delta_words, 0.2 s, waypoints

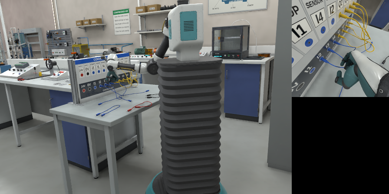R -318 348 1889, -51 86 0, 44 26 86, 8, tips 17 31 107, 18 63 108, 7 44 74, -10 40 66, -21 39 59. Base. Camera 1256, -1 25 97, 100 6 0

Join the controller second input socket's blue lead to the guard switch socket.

R right 29 down 2 near 22 tipnear 3 ccw 10 tipright 4 open 1t500499501i500500500m500499500r500500499l500500500 B500500500
